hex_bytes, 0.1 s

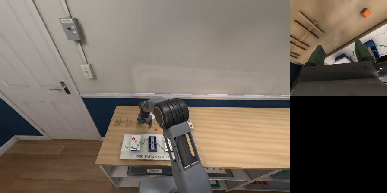R -3 648 489, 0 100 -4, 87 -2 -50, 84. Base. Camera 730, 0 60 80, 100 0 0

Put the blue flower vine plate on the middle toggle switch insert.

91F7EB83C8038189221BF800800800
